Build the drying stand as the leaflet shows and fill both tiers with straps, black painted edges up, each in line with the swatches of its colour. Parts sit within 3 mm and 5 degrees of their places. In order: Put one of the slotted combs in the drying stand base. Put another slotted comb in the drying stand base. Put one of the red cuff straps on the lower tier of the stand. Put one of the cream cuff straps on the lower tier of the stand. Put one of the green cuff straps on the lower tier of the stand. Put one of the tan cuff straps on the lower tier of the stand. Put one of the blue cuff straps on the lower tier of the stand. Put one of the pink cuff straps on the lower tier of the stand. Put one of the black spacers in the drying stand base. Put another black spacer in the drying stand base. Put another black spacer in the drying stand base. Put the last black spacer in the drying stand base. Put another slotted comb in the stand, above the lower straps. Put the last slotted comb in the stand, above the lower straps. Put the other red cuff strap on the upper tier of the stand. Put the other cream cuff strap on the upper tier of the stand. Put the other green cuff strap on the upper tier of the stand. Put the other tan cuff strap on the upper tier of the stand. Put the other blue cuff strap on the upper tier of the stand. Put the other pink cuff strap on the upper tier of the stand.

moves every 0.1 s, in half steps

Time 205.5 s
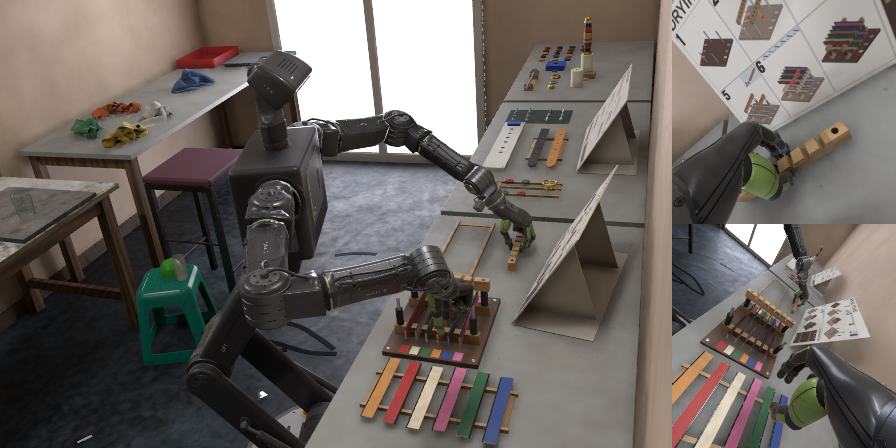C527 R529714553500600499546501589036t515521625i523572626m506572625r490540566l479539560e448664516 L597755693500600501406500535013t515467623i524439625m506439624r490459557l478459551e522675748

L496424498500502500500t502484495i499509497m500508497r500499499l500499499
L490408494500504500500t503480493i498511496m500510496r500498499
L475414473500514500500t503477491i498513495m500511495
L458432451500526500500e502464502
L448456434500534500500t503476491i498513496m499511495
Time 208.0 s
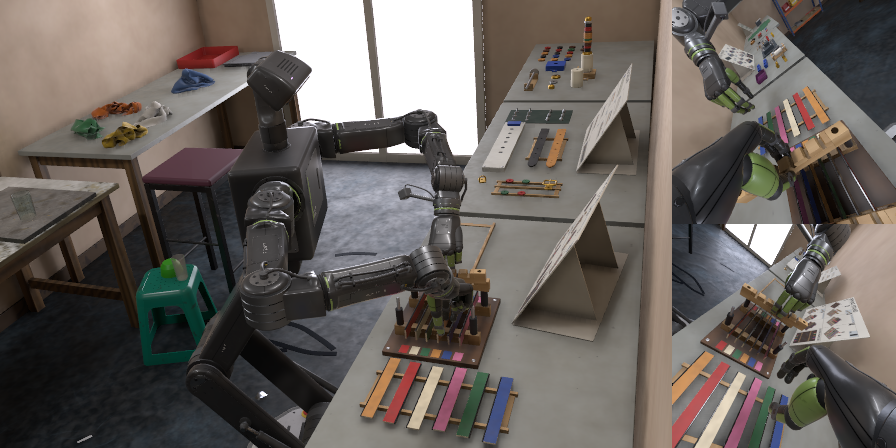C527 R529714553500600499546500589036t515521625i523572626m506572625r490540566l479539560e448664516 L533719606501600501529498596013t515467624i524440625m506439625r490457556l478459551e537662704

L456514447498528500500
L473530469498516500500
L490536492
L500524504500500500500t502484495i498510497m500506498
hold
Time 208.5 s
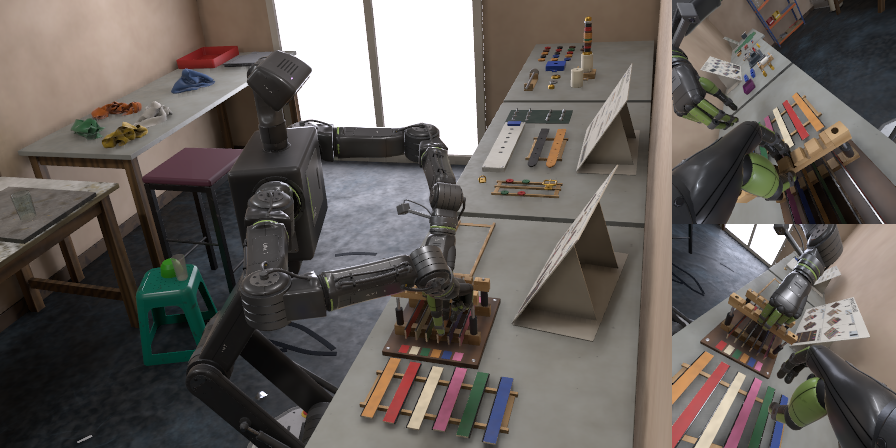C527 R529714553500600499546501589036t515521625i523572626m506572625r490540566l479539560e448663516 L528726600501600501538499592013t515467624i523440625m506439625r490457556l478459551e536669696

hold
hold
Lt502486496i499509497m500505498
L498498502t502487496
Lt502488496
Li499508497m500504498
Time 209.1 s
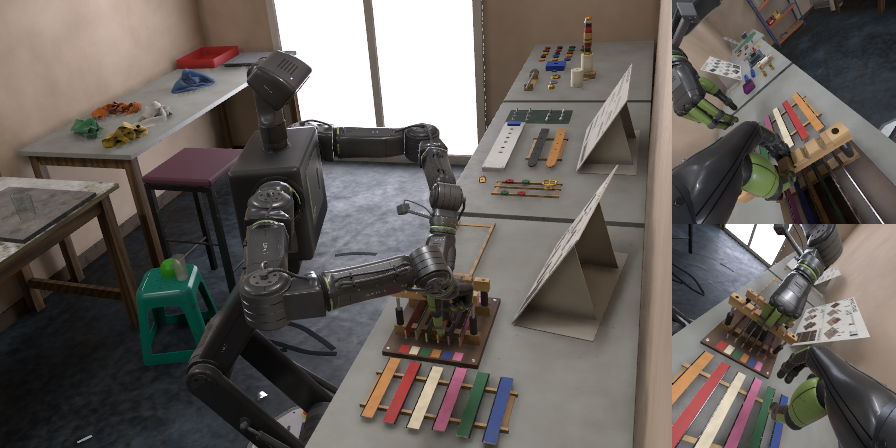C527 R529714553500600499546500589036t515521625i523572626m506572625r490540566l479539560e448663516 L528726600501600501538499592013t515468624i523440625m506439625r490457556l478459551e536669695

hold
Lt502487496
Lt502484495i498509497m500506498
Lt502482494i498510496
Li498511496m499507497
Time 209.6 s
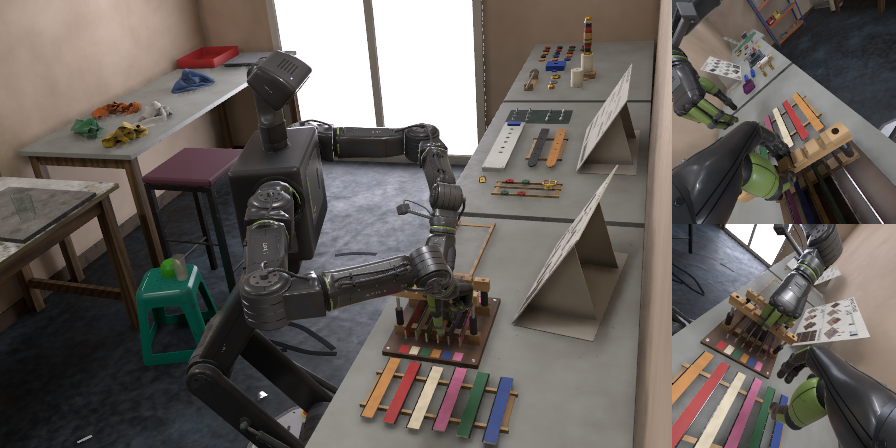C527 R529714553500600499546500589036t515521625i523572626m506572625r490540566l479539560e448663516 L528726600501600501538499592013t515468624i523440625m507439625r490457556l478459551e536669695

L500500502498498502500
L500504504496494504500t503482494
L500508504
L498512502498498502500
L498512500
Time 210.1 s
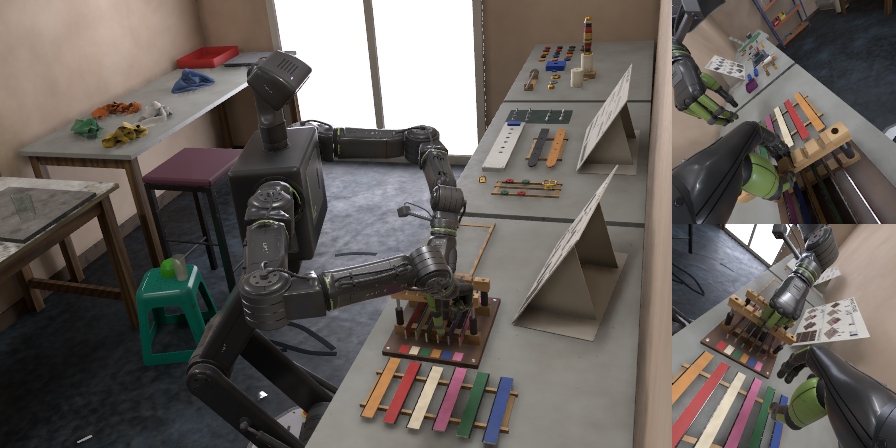C527 R529714553500600499546500589036t515521625i523572626m506572625r490540566l479539560e448663516 L529728600498600499536501593013t515468624i523440625m506439625r490457556l478459551e536671697

L498510502
L498506502
hold
hold
hold
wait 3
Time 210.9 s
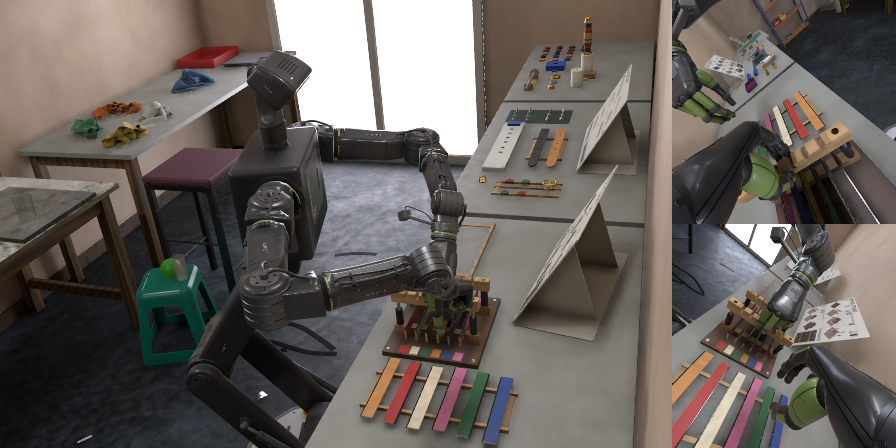C527 R529714553500600499546500589036t515521625i523572626m506572625r490540566l479539560e448663516 L528730600498600499536502593013t515468624i523440625m506439625r490457556l478459551e536672697

L498508504e500496496
L498518504500502500500e498506496
L498518502
L498514502
L500512502
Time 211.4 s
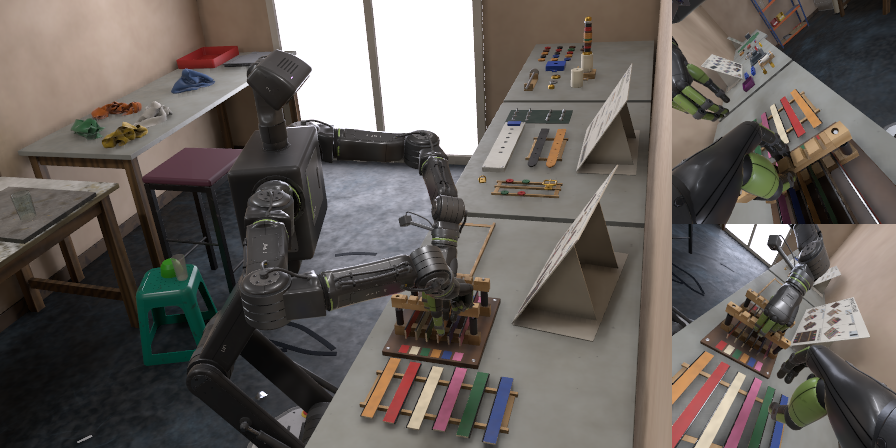C527 R529714553500600499546500589036t515521625i523572626m506572625r490540566l479539560e448663516 L528735600498600499537501593013t515468624i523440625m506439625r490457556l478459551e535674696

L500510502t502485495i499509497m500505498
Lt501495499i500503499m500502500
Lt500501500i500499500m500499500
L498496504t500503500i500497500m500497500
Lt500505500i499495500m500495500
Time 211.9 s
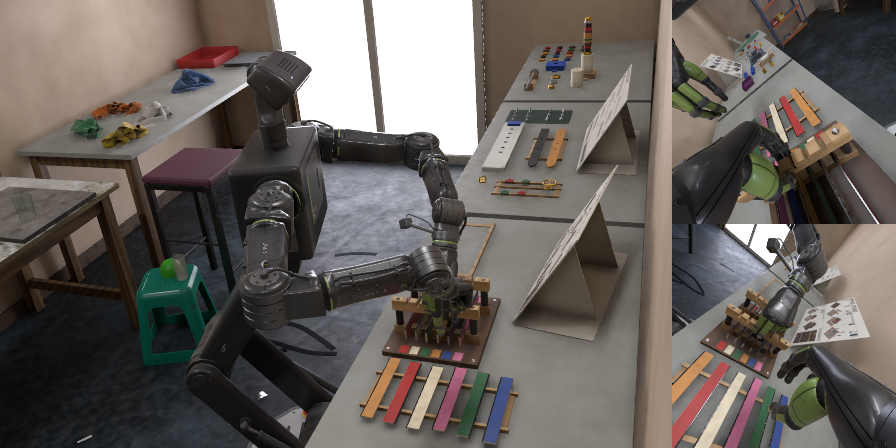C527 R529714553500600499546500589036t515521625i523572626m506572625r490540566l479539560e448663516 L528736600498600499537501593018t515470624i523438625m506437625r490457556l478459551e535675696

Lt500505500i500493500m500494500r500502504l500501503
Li500495500
Li501498500r500502507l501502506
Lr500500504l501501503
L498494502r500500502
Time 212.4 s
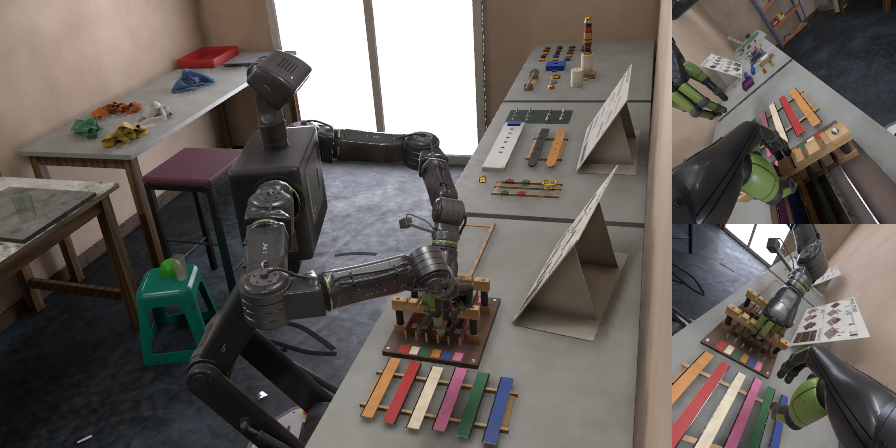C527 R529714553500600499546500589036t515521625i523572626m506572625r490540566l479539560e448663516 L528736600498600499537501593028t515475624i524432625m506432625r490459562l479461556e535675696

L498480502r500500502l500500502
L498462502
L498446502
L498438502r500500502l500500502
L496448502e502468498
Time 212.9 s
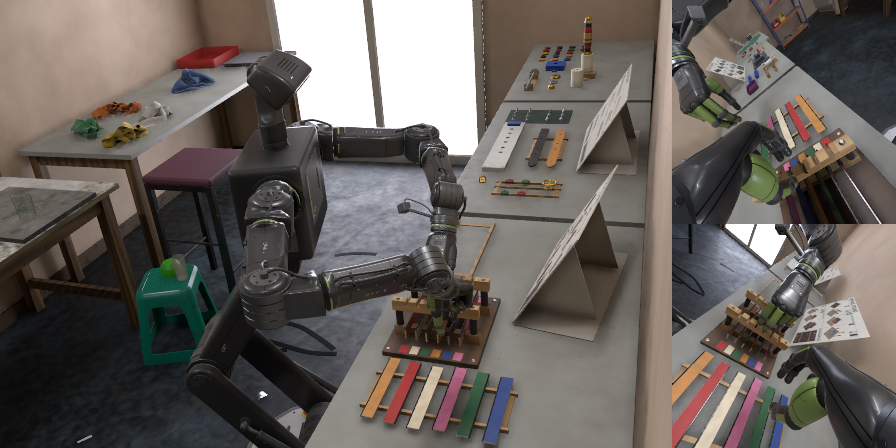C527 R529714553500600499546500589036t515521625i523572626m506572625r490540566l479539560e448663516 L528724600498600499536502593028t515475624i524432625m506432625r490459565l478461559e536670697

Re500502500 L496462502e502474498
L498482504
L498496504
hold
hold
hold
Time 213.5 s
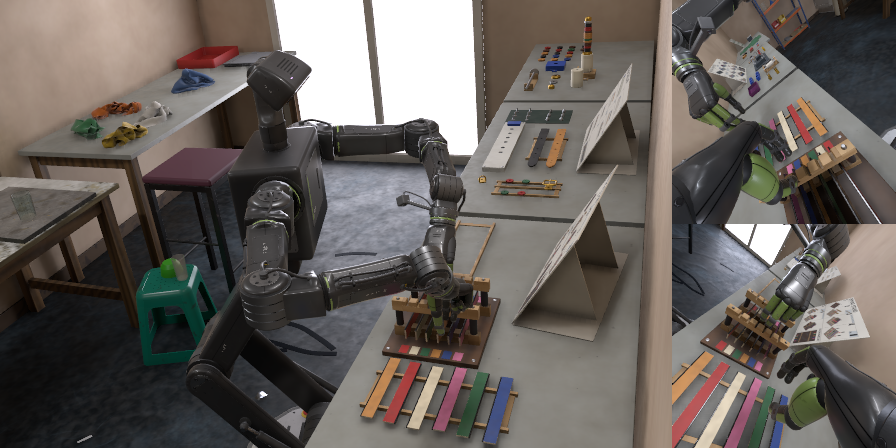C527 R529714553500600499546500589036t515521625i523572626m506572625r490540566l479539560e448663516 L528721600498600499536502593028t515475624i524432625m506432625r490459566l478461559e536666697

B495495500
B486487500
B476477500
L488494496 B467469500
Li500499500 B460462500
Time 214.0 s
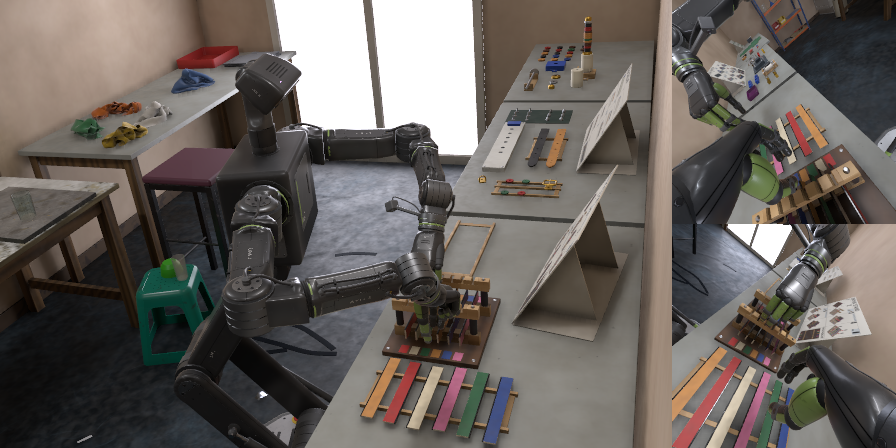C527 R519714546500600499546501589036t515521625i523572626m506572625r490540566l479539560e437663509 L518721593498600499536502593028t515475624i524432625m506432625r490459566l478461559e526666689

B456459500
B454457500
B455458500
B459461500
B464466499
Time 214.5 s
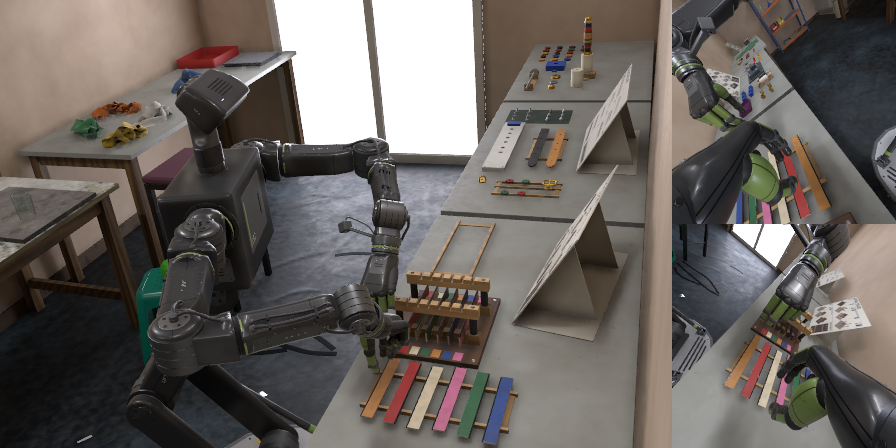C527 R492714526500600500547500589036t515521625i523572626m506572625r490540566l479539560e411663490 L491721573498600499537501593028t515475624i524431625m506432625r490459566l478461559e500666671

B471473500
B480482500
B490491500
hold
hold
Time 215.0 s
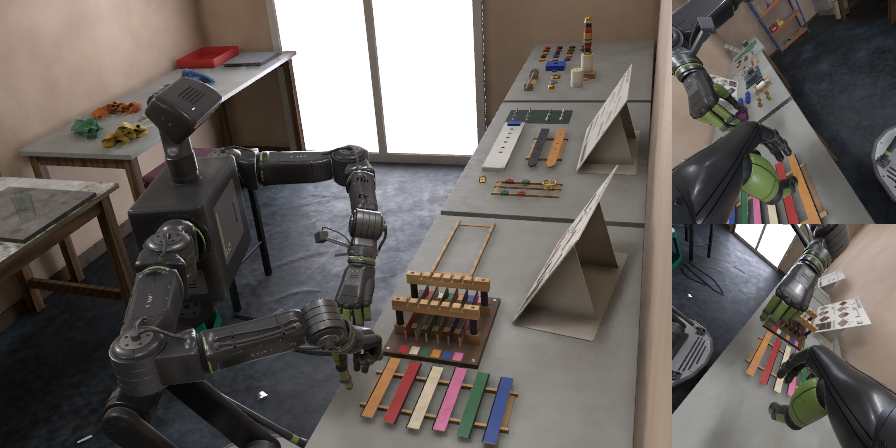C527 R481714519501600499547500588036t515521625i523572626m506572625r490540566l479539560e401663482 L481720566498600499537501593028t515475624i524431625m506432625r490459566l478461559e489666664

hold
hold
hold
hold
hold
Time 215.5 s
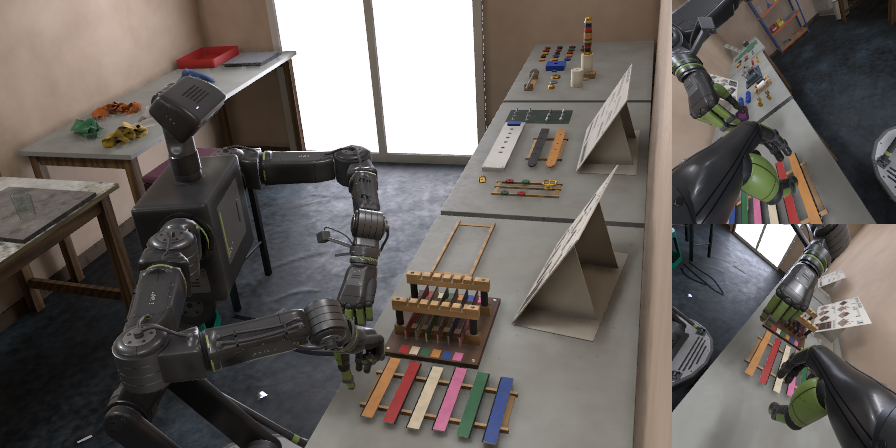C527 R482714518500600499547500589036t515521625i523572626m506572625r490540566l479539560e401663482 L481721566498600499537501593028t515475624i524431625m506432625r490459566l478461559e489666663

hold
hold
R502504508500508500500 L489498526
R506512514500518500500 L476498551
R509520522500526500500 L468498577
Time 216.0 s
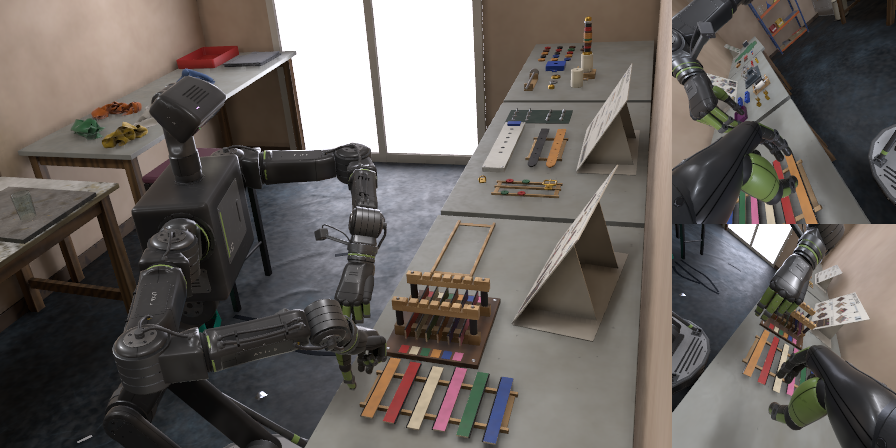C527 R483715520500600500552500585036t515521625i523572626m506572625r490540566l479539560e401664482 L479721571498600499536502593028t515475624i524431625m506432625r490459566l478461559e490666668

R513526526500532500500 L461498593e497490582
R515528528498534500500 L459498601e493484590
R515528528498536498500e504506500 L461498595
R515530528500536498500 L466500577
R517526527500536498500 L476496553
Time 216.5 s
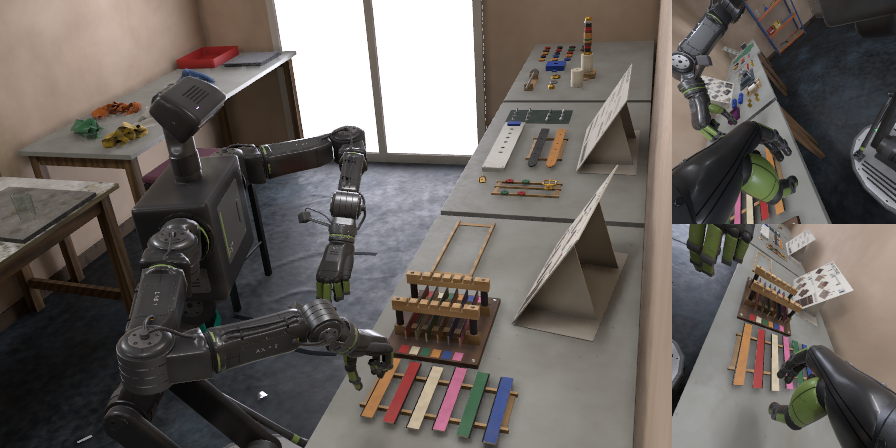C527 R487723527500600499576500565036t515521625i523572626m506572625r490540566l479539560e402665482 L469720595499600498536502593028t515475624i524431625m506432625r490459566l478461559e487662691

R515534528500536500500 L487502530
R515530528500538500500 L496498510
R515528528500538500500
R515528528500536498500
R515528528500536498500
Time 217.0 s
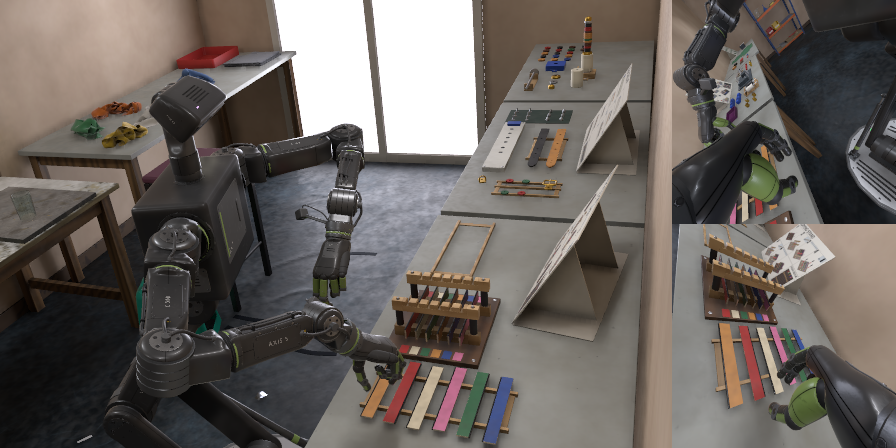C527 R492732534500600499593500536036t515521625i523572626m506572625r490540566l479539560e409668483 L468721598498600499537502593028t515475624i524431625m506432625r490459566l478461559e486662695

R515530528500538500500
R515528528500538500500
R517528529500538500500
R517528529498536498500
R517530529498536498500
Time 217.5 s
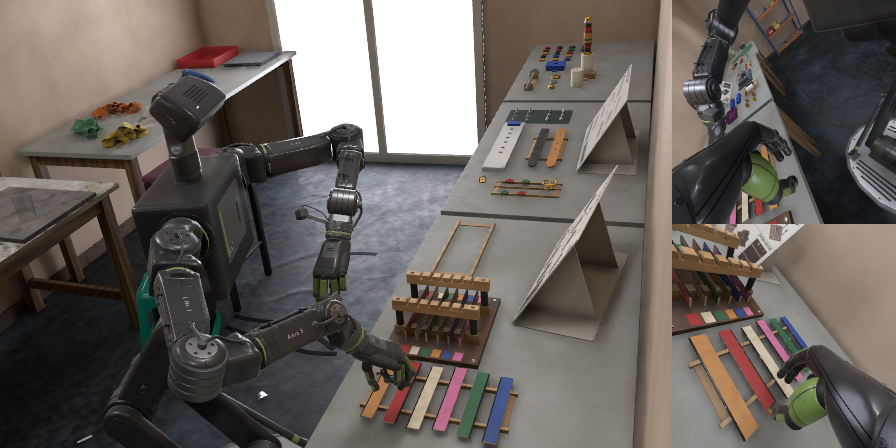C527 R497741541500600499600500503036t515521625i523572626m506572625r490540566l479539560e420675487 L468721598498600499537502593028t515475624i524431625m506432625r490459566l478461559e486662694

R515528528500538500500e553532526
R515528528500538500500e555530530
R515528528500536498500
R513526526498532500500
R509520520498526500500
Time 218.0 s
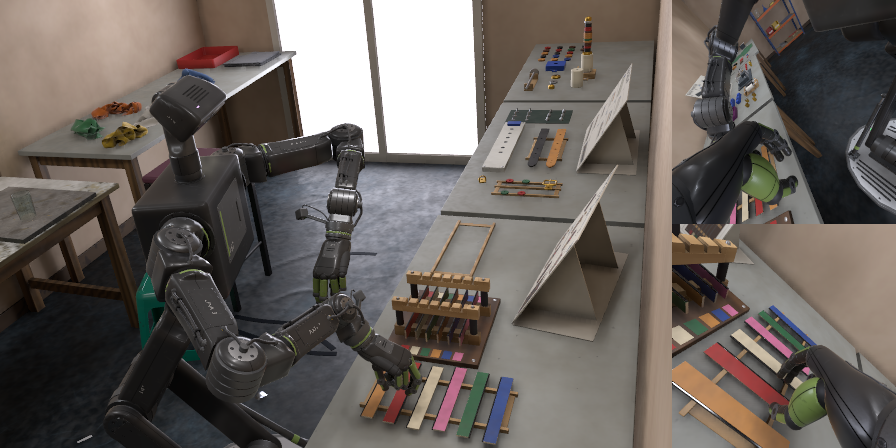C527 R501749548500600499595500470036t515521625i523572626m506572625r490540566l479539560e434684495 L468721598498600499537502593028t515475624i524431625m506432625r490459566l478461559e486662694

R508512514500518500500
R504506508500510500500
hold
R498498502
hold
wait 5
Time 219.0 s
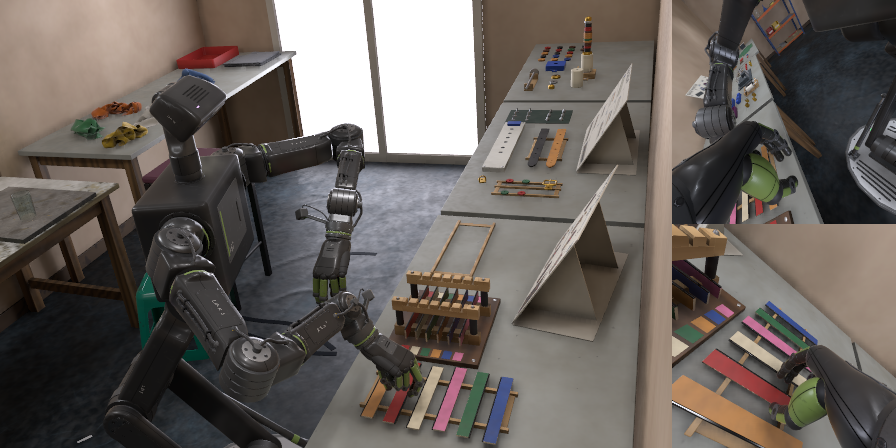C527 R502751550500600499592500461036t515521625i523572626m506572625r490540566l479539560e437687498 L468721598498600499537502593028t515475624i524431625m506432625r490459566l478461559e486662694

R496512502500498500500
R494526500
R496528500
R498520502
R498510502
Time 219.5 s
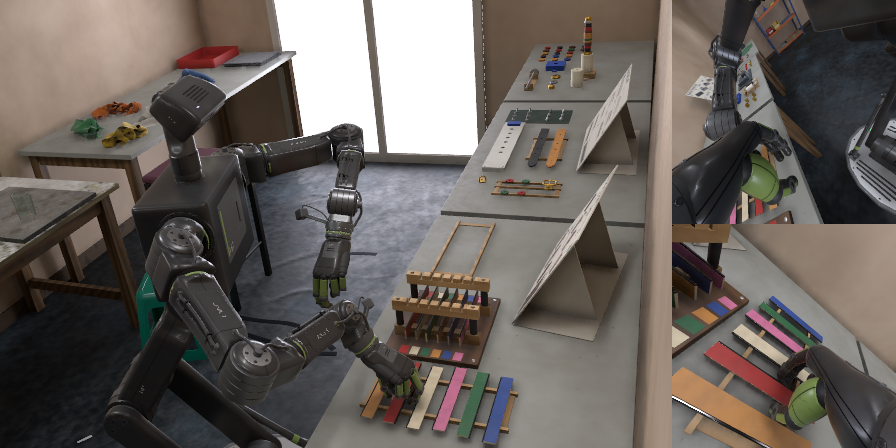C527 R502757550500600499593500462036t515521625i523572626m506572625r490540566l479539560e436689498 L468721598498600499537502593028t515475624i524431625m506432625r490459566l478461559e486662694

hold
hold
Rt500507500i500494500m500495500
hold
Rt500506500i500494500m500495500
Rt500501500i500498500m500495500
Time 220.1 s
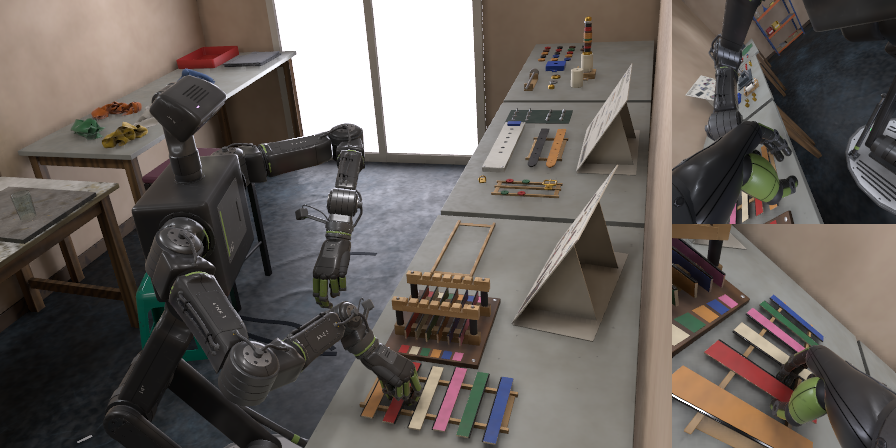C527 R502757550500600499593500462026t515526625i523567626m506567626r490540566l479539560e436689498 L468721598498600499537502593028t515475624i524431625m506432625r490459566l478461559e486662694

Rt500503499i500497499m500499499r500500499
Rt500506498i500497499m500499499r500500498l500500498
Rr500500497
Rt501507499m500498500r500500497l501500497
Rt501506499i500496499r500500497
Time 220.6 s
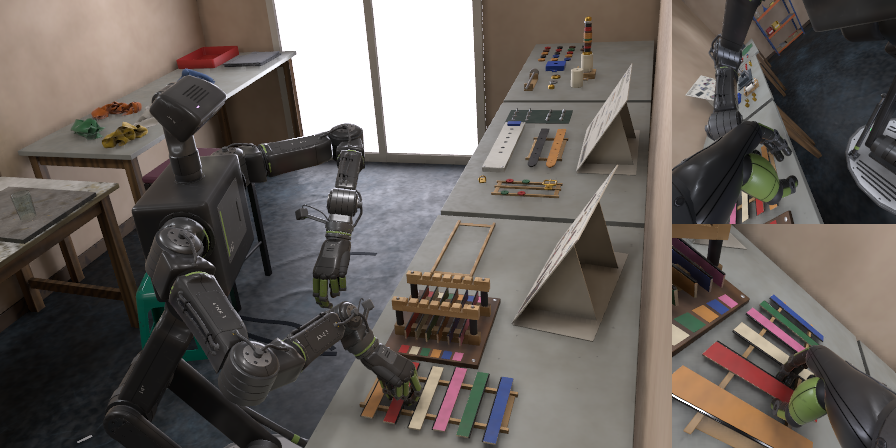C527 R502757550500600499593500462025t515527624i524566626m506567626r490540563l479539557e436689498 L468721598498600499537502593028t515475624i524431625m506432625r490459566l478461559e486662694

Rm500497499l500501498
hold
Rr499501499l500500499 L500498502t500496500i500504500m500504500
L510490502502492500500
L522482501504482500500i500501500m500501500
L536472499504472500500t502485496i499506498m500506498r500500498l501500498
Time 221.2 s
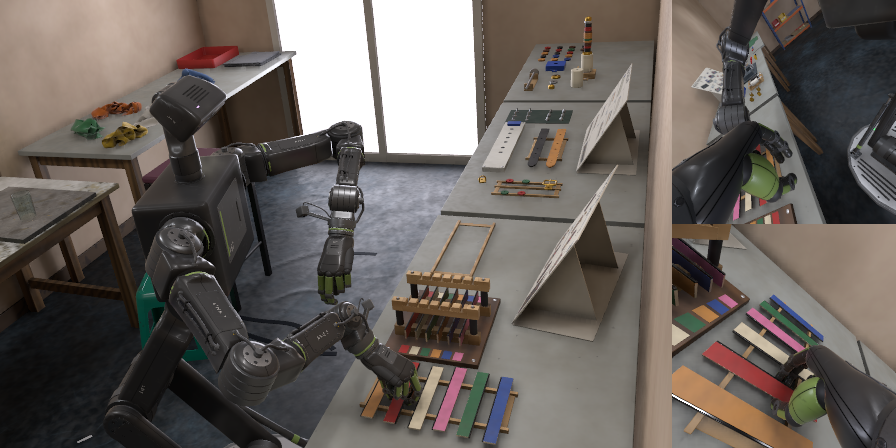C527 R502757550500600499593500462025t515527625i524566626m507567625r490541561l479540555e436689498 L471718598497600501528500596021t515471624i524434625m506435625r490459566l478461559e486660695

L546466499506466502500t501495498i500503499m500503499r500501500l501500500
L550466500506464502500t501488496i499507499m500507498r500500498l500500498
L550466498506462502500t499508502i501498501m500497501r500500501l500500501
L550468494508462502500t499508503
L552470492508462502500
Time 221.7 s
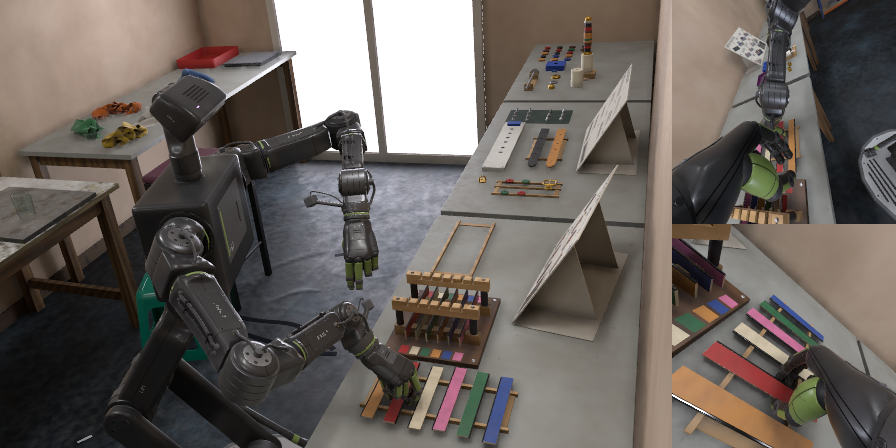C527 R502757550500600499593500462025t515527625i524566626m507567625r490541561l479540555e436689498 L486710597494600506494494600017t515469624i524437625m506436625r491460565l479461559e486653694

L554474492506464502500
R498494502 L556476492506464502500
R498476502 L554476490508462502500
R500456502498500498500e506478494 L554478488508462500500
R506442510494500488500 L556478488506462500500
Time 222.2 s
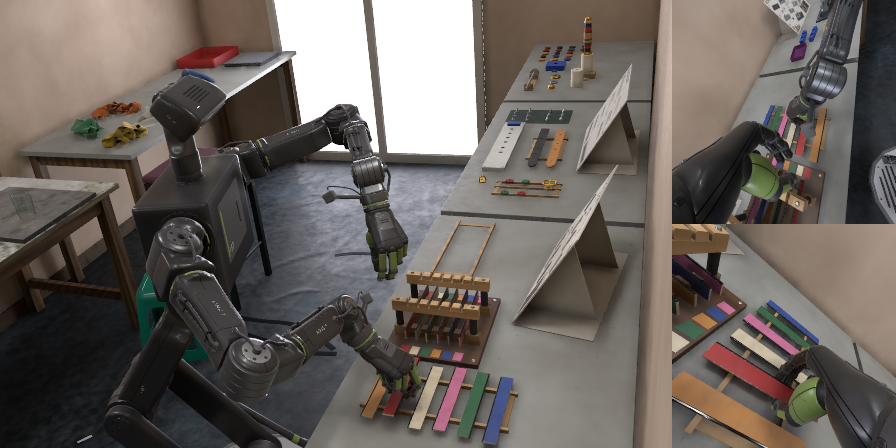C527 R502751550502600498593498462024t515527625i524566626m507567625r490541561l479540555e436687498 L501704594489599509460487591020t515471625i524436625m506436625r490459566l479461559e486647688

R511438520491500478500 L556480488506462502500e501474464
R515442528487498470500 L556480488506462502500
R517450531485498466500 L556480486506464502500
R519454531485500466500 L556482486508464502500
R519456531485500466500 L556482486508462500500
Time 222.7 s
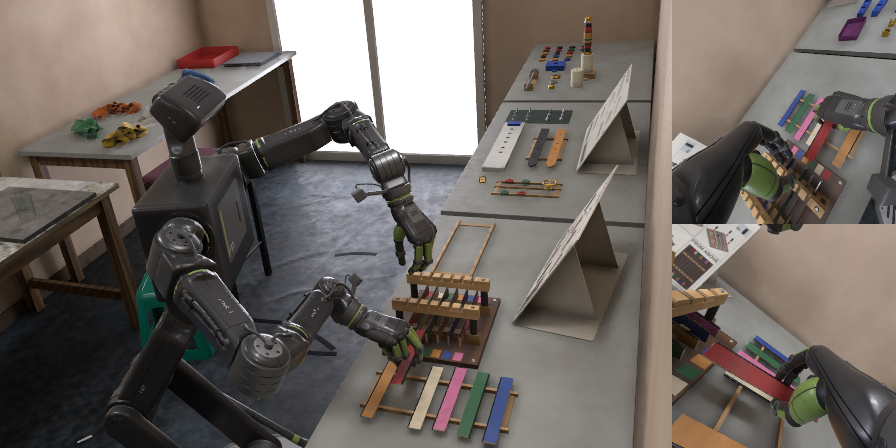C527 R508737557530594487588467465025t515527625i524566626m507567625r490541561l479540555e441688501 L517699590482598511432480571020t515471625i524436625m506436625r490459566l479461559e487642677

R519456531485500466500t502506499i499496499r500500499 L556482486506462500500
R517456531487500464500e529510529 L556482488506464500500
R517456531485500464500e531506529 L556482488506464502500
R519456529485500466500 L552482488506466502500
R521458529485500466500 L540486491506472500500
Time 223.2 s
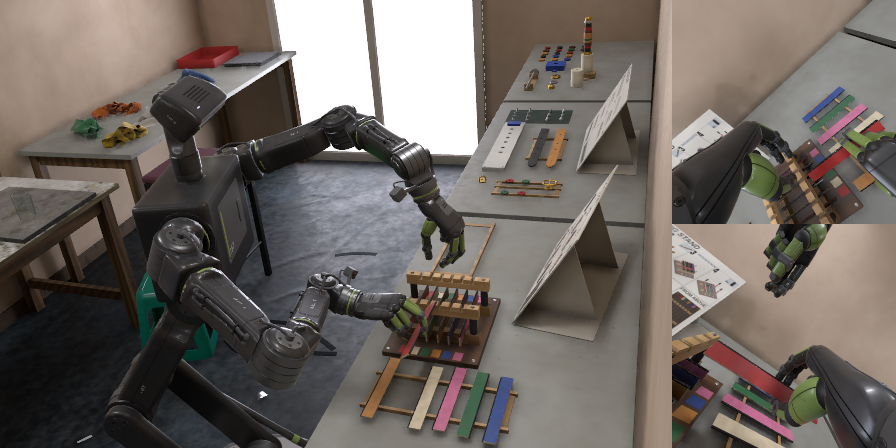C527 R514725564559577476572436471025t516527625i524566626m507566625r490541560l479540555e449691509 L532695587477597510413475543020t515471625i524436625m506436625r490459566l479461559e486640663

R521458529485500464500 L528490495504480500500
R519458531485500464500 L514494498502490500500
R519456531485500466500
R521456531485500466500e519512533
R523458531485500464500e509526530
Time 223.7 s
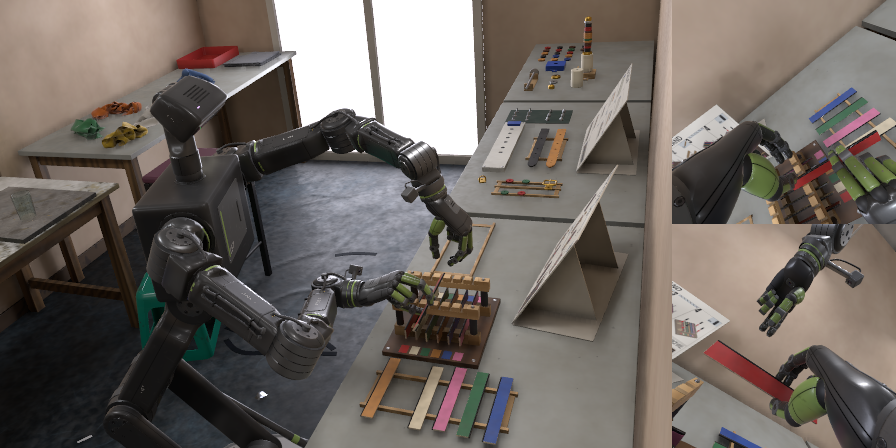C527 R521713571580550467546413482025t516527625i524566626m507566625r490541560l479540555e455694518 L535694586476597510411474537020t515471625i524436625m506436625r490459566l479461559e486640657

R521460529485500466500e503532530
R519462525487500468500e503526526
R515468520491498474500e503516520
R509478516493498480500e501512516
R504488508e500508508
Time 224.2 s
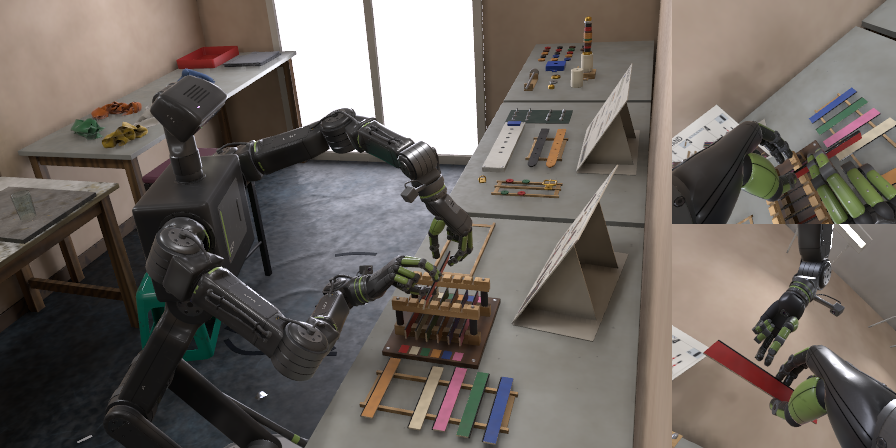C527 R526704576589526463524403491025t516527625i524566625m507566625r490541560l479540555e456700524 L535694586476597510411474537020t515471625i524436625m506436625r490459566l479461559e486640657

R500496504
hold
hold
Rt500506499
hold
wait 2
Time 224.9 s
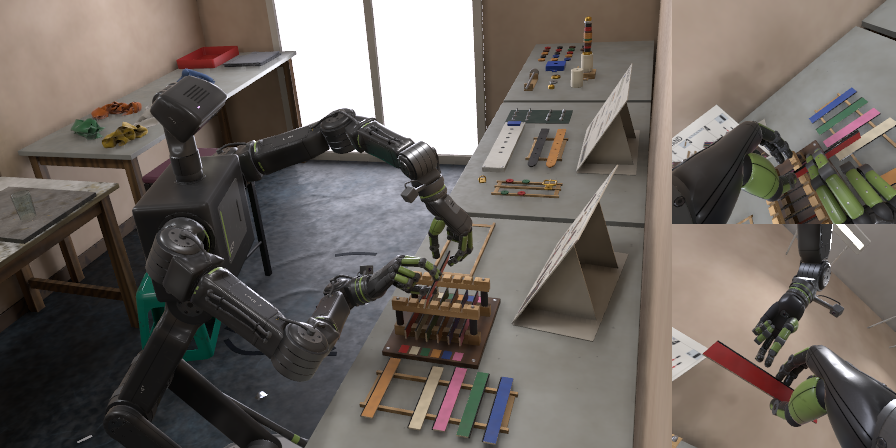C527 R526704576590526464524403491025t516527625i524566625m507566625r490541560l479540555e456700525 L535694586476597510411474537020t515471625i524436625m506436625r490459566l479461559e486640657

hold
L492514504500500498500e500498504
L486530506500498496500t500494500i500503501m500504501
L486534508
L490530506t500494500i500505500m500505500
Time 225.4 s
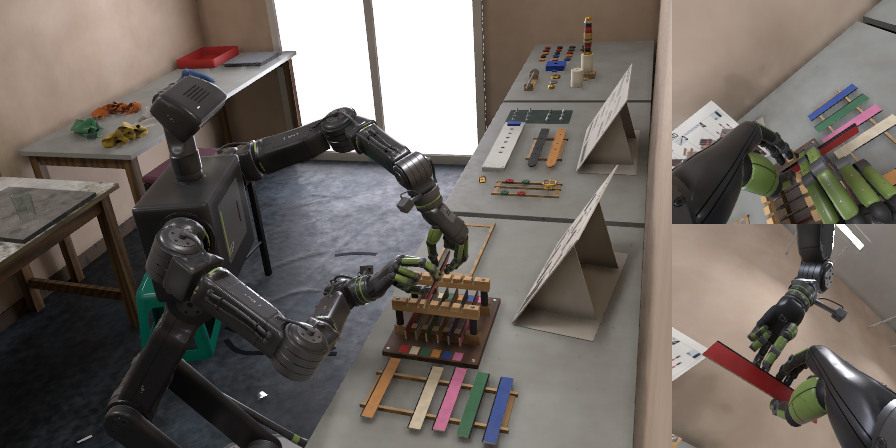C527 R526704576590526464524403491025t515527625i524566625m507566625r490541560l479540555e456700525 L533701587477597510410475536012t515466625i524439626m506439626r490459566l479461559e486640659

L494518504t500495500i500507500m500506500
Lt500495500i500506500m500506500
Lt500495500i499506500m500505500
Lt500495500i499506500m500506500
Lt500496499i499503499m500502499
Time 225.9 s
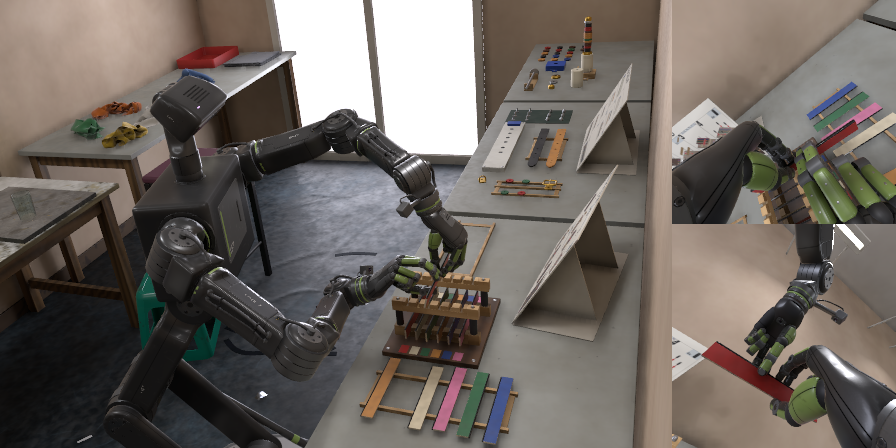C527 R526704576590526464524403491025t515526625i524566625m507566625r490541560l479540555e456700525 L533702587477597510410475536001t515462626i524446627m506446627r490459566l479461559e486641660

Lt501491496i499504497m500503497r500500498l500500498
Lt501487494i499505497m500504496r500500497
Lt501488495l501500497
L498498502i499507498m499506498r499500497
Lr499500497l501499498
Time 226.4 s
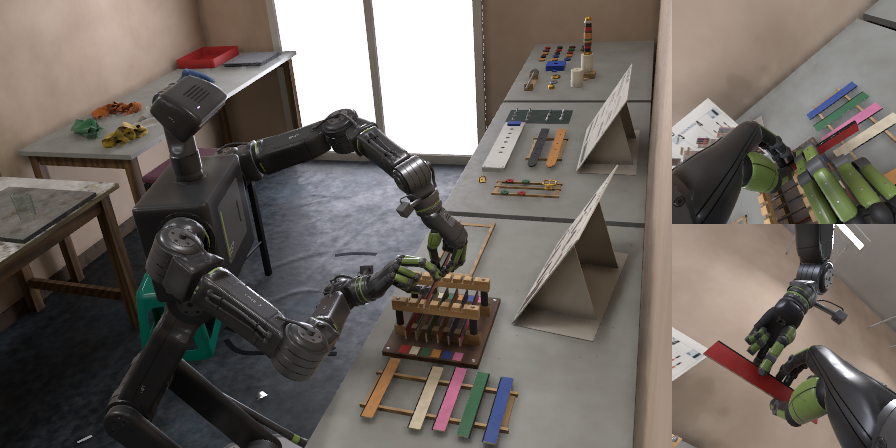C527 R526704576590526464524403491025t516527625i524566625m507566625r490541560l479540555e456700525 L533702587477597510410475536000t515460624i524446626m506446625r490460562l479461556e486641660

Ll500500498
Li498506498r500500497l500500498
Rt500505499i500498500m500499500
R496496502t500502500i500499500 Lm500505498r500499497l500499498
Rt500499500i500501500m500501500e494510502
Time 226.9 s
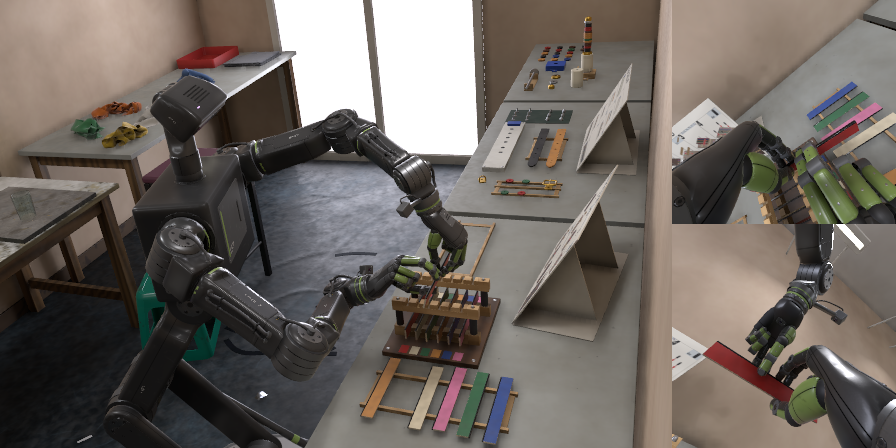C527 R526704576590526464524403491026t515526625i524567626m507567625r490541560l479540555e456700525 L533702587477597510410475536000t515461624i524446626m506446625r490459558l478460553e486641660

Rt500497500i500503500m500503500
R494498502t500495500i500505500m500505500 Lm500505497r500499499l500499498
R476492503r500500502l500500502e488514498
R456488501r500499503l500499502e472528489
R447490466l501499503e445532462 Lr500499499
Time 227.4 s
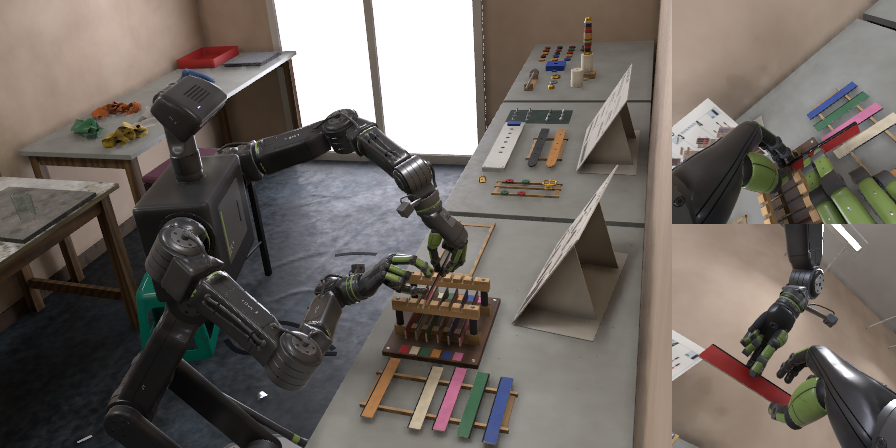C527 R520703576590526464524403491036t515521625i524572626m507572625r490540563l478539557e452704524 L533702587477597510410475536000t515461624i524446626m507446625r490458557l478459551e486641660

R448496430500500502500t500500499r500500502l500500502e428520436 L496498504
R457510419506500512500r500500502l500500502e432498428 L491508522498500496500
R466526427509502522500r500500502e446486438 L487522544496500490500
R482536449513502530500e461484457 L480534569494500486500
R493538470515502532500r500500501 L473544587493500484500
